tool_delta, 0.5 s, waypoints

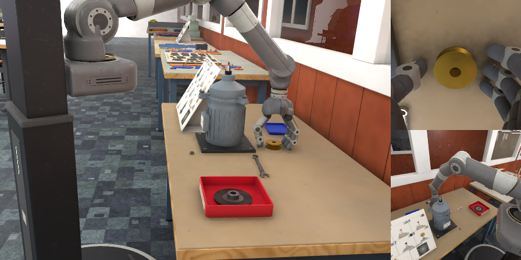R 315 465 1333, 0 100 0, 99 -1 11, 80, tips 0 -53 176, 30 50 178, 0 50 178, -30 50 178. Base. Camera 488, 1 31 95, 100 -4 0

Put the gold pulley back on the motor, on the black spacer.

R500499502500500501469t500517500i500483500m500482500r500483500 B500500500
